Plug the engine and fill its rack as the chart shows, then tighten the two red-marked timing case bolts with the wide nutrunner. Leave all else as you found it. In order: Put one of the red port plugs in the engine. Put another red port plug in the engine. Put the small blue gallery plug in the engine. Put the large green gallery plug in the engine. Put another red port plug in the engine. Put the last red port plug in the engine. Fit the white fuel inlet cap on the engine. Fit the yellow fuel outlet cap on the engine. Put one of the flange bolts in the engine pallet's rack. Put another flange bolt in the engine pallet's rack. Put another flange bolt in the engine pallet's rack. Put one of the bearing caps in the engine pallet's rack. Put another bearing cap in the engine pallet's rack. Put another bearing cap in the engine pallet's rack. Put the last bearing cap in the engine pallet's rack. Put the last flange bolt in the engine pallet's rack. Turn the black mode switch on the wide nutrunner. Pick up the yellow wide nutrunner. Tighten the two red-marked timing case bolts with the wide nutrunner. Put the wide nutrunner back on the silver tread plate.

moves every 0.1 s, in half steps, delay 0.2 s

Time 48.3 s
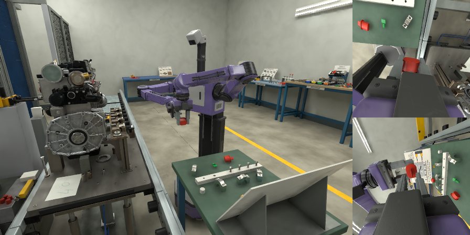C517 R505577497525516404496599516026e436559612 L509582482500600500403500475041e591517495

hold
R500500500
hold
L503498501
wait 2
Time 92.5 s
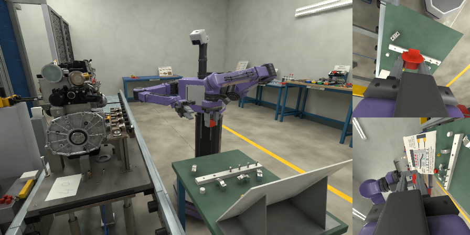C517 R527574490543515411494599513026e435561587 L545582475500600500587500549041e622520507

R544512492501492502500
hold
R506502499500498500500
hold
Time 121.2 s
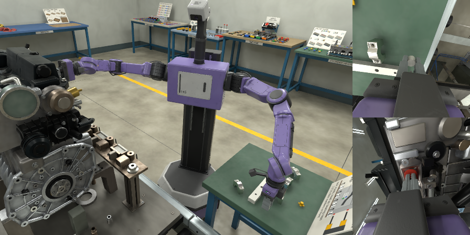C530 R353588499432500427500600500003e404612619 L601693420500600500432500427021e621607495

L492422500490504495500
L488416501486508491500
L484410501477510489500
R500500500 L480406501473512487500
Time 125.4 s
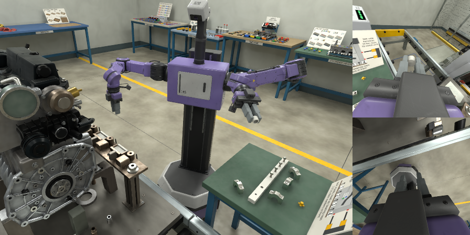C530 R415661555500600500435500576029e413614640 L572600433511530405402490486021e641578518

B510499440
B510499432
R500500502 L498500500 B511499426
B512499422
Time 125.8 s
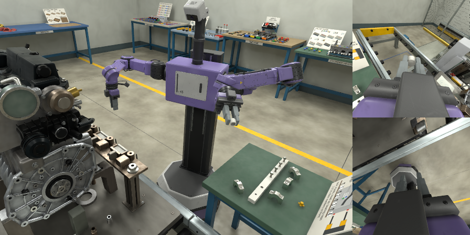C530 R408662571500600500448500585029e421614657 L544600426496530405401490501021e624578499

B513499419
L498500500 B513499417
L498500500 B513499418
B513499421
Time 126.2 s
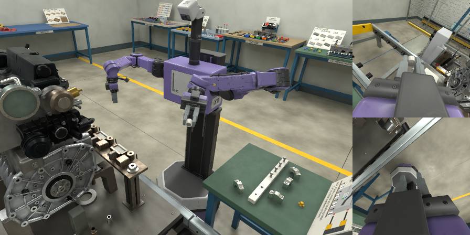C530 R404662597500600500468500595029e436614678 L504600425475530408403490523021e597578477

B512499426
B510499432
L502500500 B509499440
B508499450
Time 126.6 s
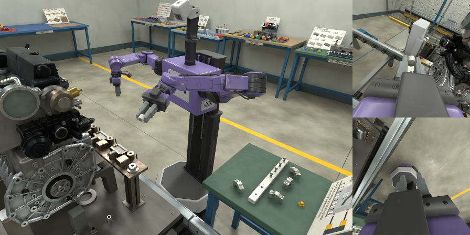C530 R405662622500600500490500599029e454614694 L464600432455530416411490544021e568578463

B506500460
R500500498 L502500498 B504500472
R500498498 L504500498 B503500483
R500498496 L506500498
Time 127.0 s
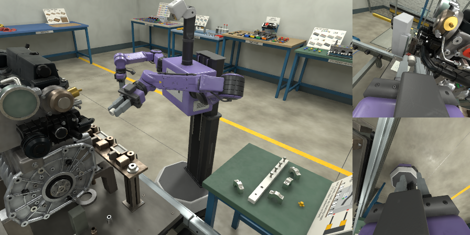C530 R409662637500600500504500600029e465614701 L441600441444530423418490556021e550578458

hold
R500500498
hold
hold
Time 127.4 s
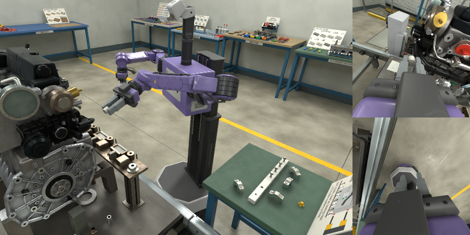C530 R409662639500600500506500600029e465614701 L438600442442530424419490558021e549578457

hold
hold
L496490500496502502500
L494478500492502502500e498506496
L490460506484506507500e500512494
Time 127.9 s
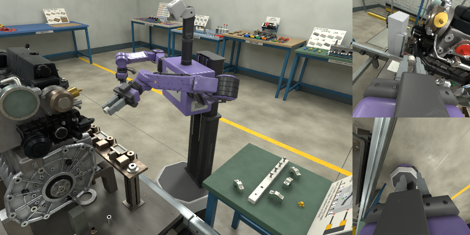C530 R409662639500600500506500600029e465614701 L438600442442529424419490558021e549578457

L489448513476510509500e501520490
L483444513469512512500e499522488
L474444505465514514500
L462456492467512514500
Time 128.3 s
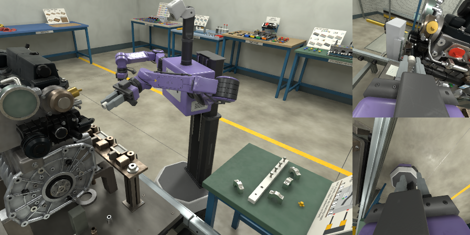C530 R409662639500600500506500600029e465614701 L437594443439521424421492561021e549580456

L453468478473512511500
L455482472480508507500
L463492474488506505500
L477496481
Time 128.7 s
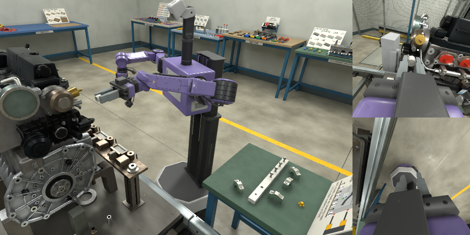C530 R409662639500600500506500600029e465614701 L430587441433503426426499567021e546581455

hold
hold
hold
hold
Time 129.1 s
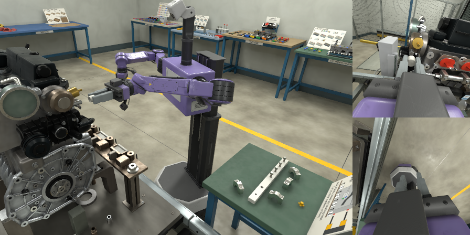C530 R409662639500600500506500600029e465614701 L427586439432500427427500568021e545581455

L492500490
L481500481
L473500471
L468500470
L475500471
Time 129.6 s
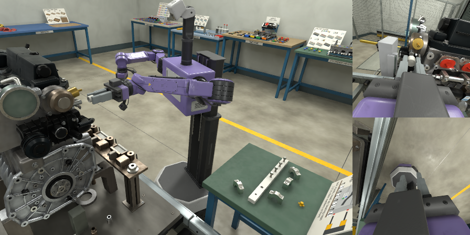C530 R409662639500600500506500600029e465614701 L426586437432500427427500568021e543581455

L481500479
hold
hold
hold
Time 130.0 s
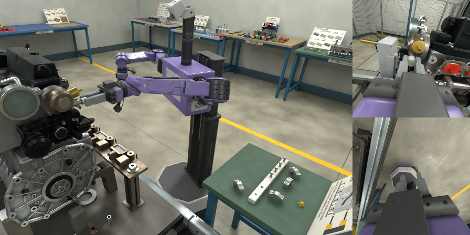C530 R409662639500600500506500600029e465614701 L422586434432500427427500568021e541580455

hold
L494500494
L494500496
hold
L494502494
L498504496
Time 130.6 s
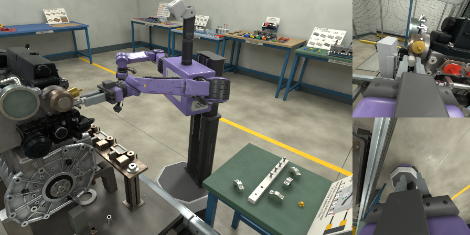C530 R409662639500600500506500600029e465614701 L422586434432500427427500568021e541580455

L502504498
L504502498
L504500496
L504498496
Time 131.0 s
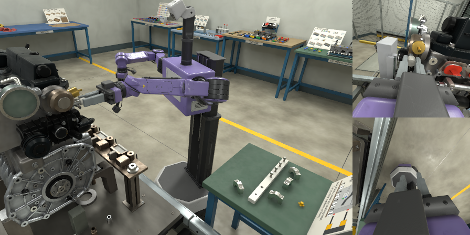C530 R409662639500600500506500600029e465614701 L421586433432500427427500568021e540580455

L502496498
L500496500
L498496502
L498498502
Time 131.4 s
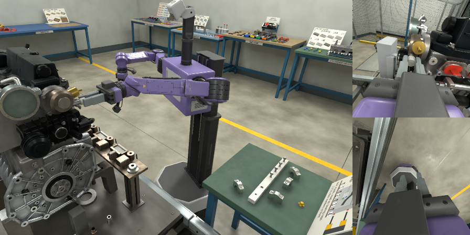C530 R409662639500600500506500600029e465614701 L421586433432500427427500568021e541580455

L496500504
L498502502
L500502498
hold
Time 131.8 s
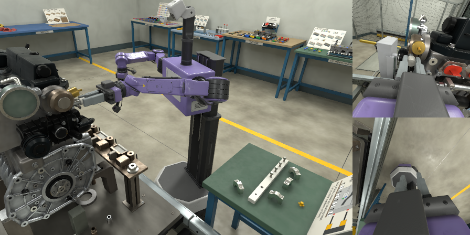C530 R409662639500600500506500600029e465614701 L421586433432500427427500568021e540580455

hold
L502500498
hold
hold
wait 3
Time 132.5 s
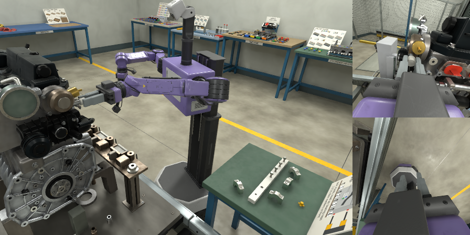C530 R409662639500600500506500600029e465614701 L421586433432500427427500568021e540580455

L502500498
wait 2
L498500494
L491500488
L487500485
L485500483
L489500487
L496500492500500500510
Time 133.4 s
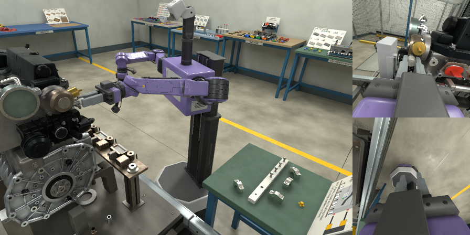C530 R409662639500600500506500600029e465614701 L420586431432500427427500568021e539580455

L498500494500500500509
L498502496
hold
hold
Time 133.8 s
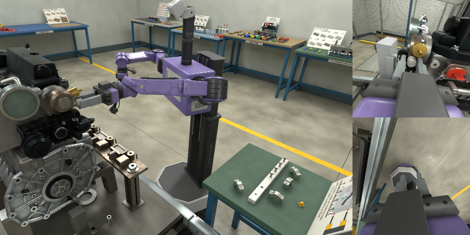C530 R409662639500600500506500600029e465614701 L419586430432500427427500568030e539580455

hold
hold
hold
hold
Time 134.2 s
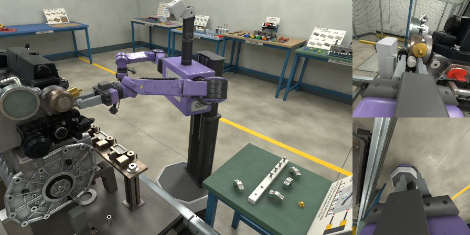C530 R409662639500600500506500600029e465614701 L419586430432500427427500568030e539580455

hold
L500498502
L504500508e502506498
L513500513
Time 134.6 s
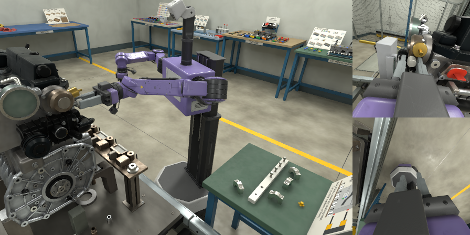C530 R409662639500600500506500600029e465614701 L419586430432500427427500568030e539580455

L527502521500498502500
L541500522500496504500
L558504505501490512500
L573510478503484518500
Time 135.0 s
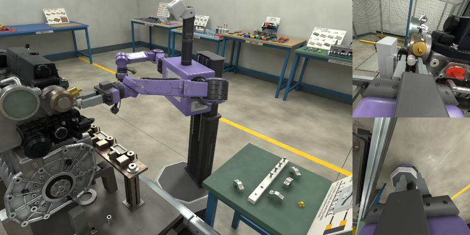C530 R409662639500600500506500600029e465614701 L420586432432500427427500568030e540581455

L585516438507474528500
L595522401510466536500
L606526379510460544500
L614530368510458548500e549574486
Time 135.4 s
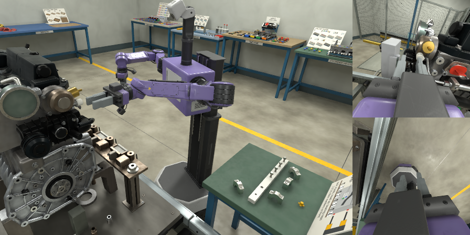C530 R409662639500600500506500600029e465614701 L432588428439495421422491561030e548587453

L624532368510458548500
L630534369510458548500
L638534377510458548500
L642536383510456546500
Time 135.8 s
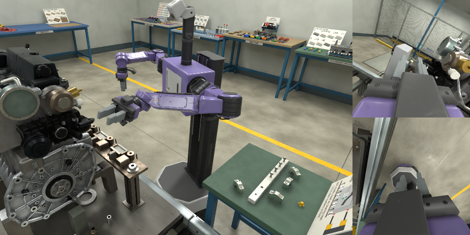C530 R409662639500600500506500600029e465614701 L450592408459488409415467542030e557599451

L649538392510456546500
L653540398510456546500
L657542406510458546500
L662542412510458546500
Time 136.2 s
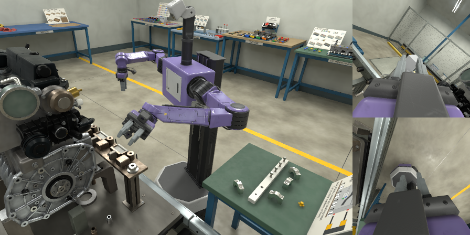C530 R409662639500600500506500600029e465614701 L469597392481486403418447524030e563607452

L664544420510458546500
L667546428510458546500
L669548437510458548500
L673550445510456548500
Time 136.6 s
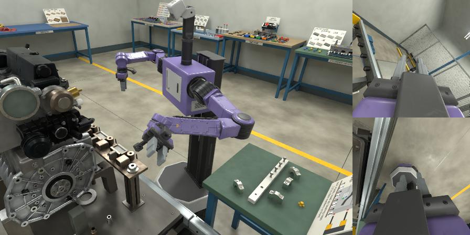C530 R409662639500600500506500600029e465614701 L496604377509491401433426501030e572622456

L676552453510456548500
L676554461510456548500
L677556469510456548500
L675558477510456548500e516554533
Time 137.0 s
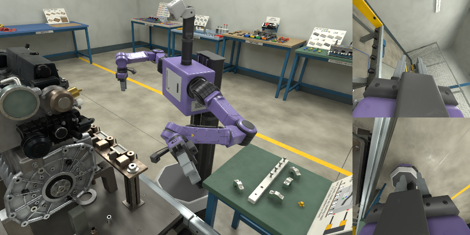C530 R409662639500600500506500600029e465614701 L520611369529500404453413485030e575630460

L676562487510456548500e520542533
L676564495512454547500e522532531
L674566505512454549500
L673566515512454549500
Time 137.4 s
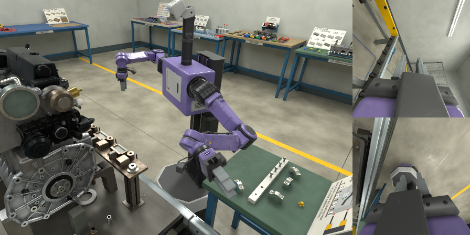C530 R409662639500600500506500600029e465614701 L547620365548516414481406472030e579639466

L669568526513452551500
L666572536513452551500e505534528
L661576546513452553500e515522529
L655578556513452553500e519516529
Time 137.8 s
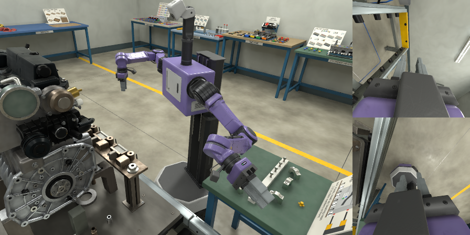C530 R409662639500600500506500600029e465614701 L574630367560536429514407466030e581644471

L650580567513450555500
L644580575513450555500
L634582585513448555500
L627584594513448555500
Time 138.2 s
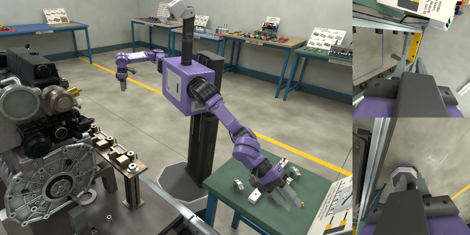C530 R409662639500600500506500600029e465614701 L601643376562561451553421469030e585648477

L617586602515448557500e513514529
L610588609515448557500e513512529
L598588615515448557500e516510531
L590590622515448557500
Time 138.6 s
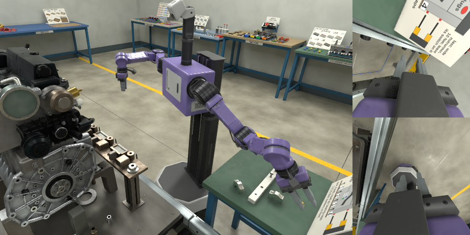C530 R409662639500600500506500600029e465614701 L619655388553579469578440481030e587650480

L580590626513448557500
L573590629513448557500e522506539
L560582623513452553500e518506535
L550572610512458547500
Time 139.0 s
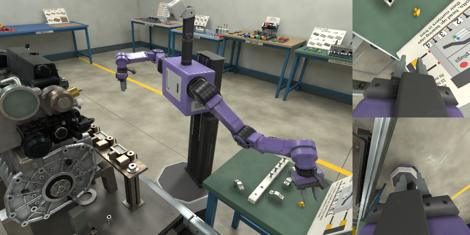C530 R409662639500600500506500600029e465614701 L635671409528595489596472505030e590652487

L534556586510468536500
L525540561507476526500
L514524537
hold
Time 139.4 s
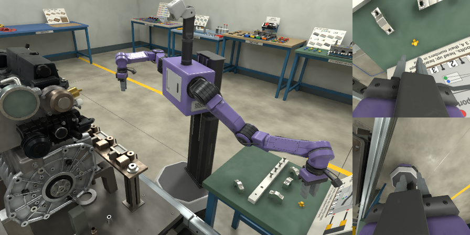C530 R409662639500600500506500600029e465614701 L643682426504600499597496525030e593652492

hold
hold
hold
L500514500
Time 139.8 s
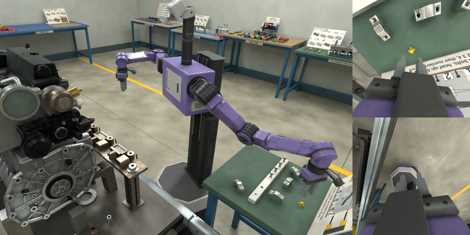C530 R409662639500600500506500600029e465614701 L644684429500600500596500530030e593652492

L502532500
L502556500
L502570498
L502570498
L500560498
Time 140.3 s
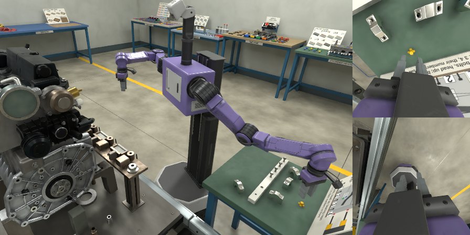C530 R409662639500600500506500600029e465614701 L644689429500600500596500529030e591654491

L500544500
L500530500
L500518500
hold
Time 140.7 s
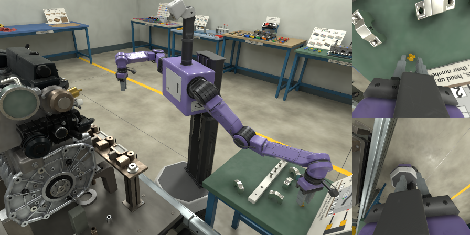C530 R409662639500600500506500600029e465614701 L644699429500600500596500530030e588656490

hold
hold
L500500500500500500471
hold
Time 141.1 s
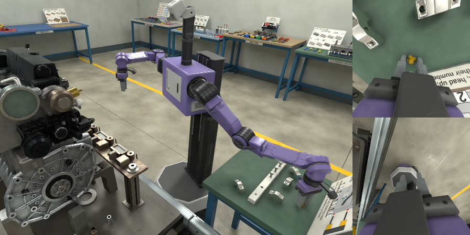C530 R409662639500600500506500600029e465614701 L644700429500600500596500530030e588657490

hold
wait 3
L500486500
L500470500
L500440500e516486505
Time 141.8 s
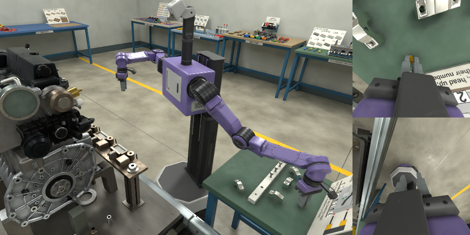C530 R409662639500600500506500600029e465614701 L644700429500600500596500530012e588657490

L498418496500502498500e524478507
L493400482498508492500e524474503
L486392463495514484500
L475394431489526471500
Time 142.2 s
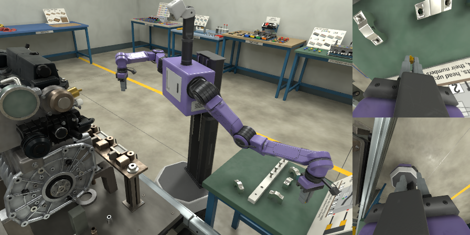C530 R409662639500600500506500600029e465614701 L644693429501600500596499529012e590655491

L461398404484536459500
L450402384481544449500
L440402377479548443500
L434404379479548443500e466508464
